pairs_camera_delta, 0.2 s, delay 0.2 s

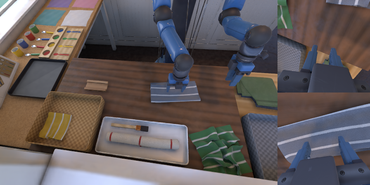R 206 -19 772, 6 48 87, -100 -1 8, 70. L 456 -58 671, 4 69 72, 4 -72 69, 32. Base. Camera 1540, -6 -49 -87

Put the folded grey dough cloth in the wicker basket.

R: position x=+4 y=+4 z=+21 rotation rx=-0.1 ry=-1.0 rz=-1.7 | L: position x=+0 y=+0 z=+0 | base forward=+0 left=+0 turn_left=+0.0
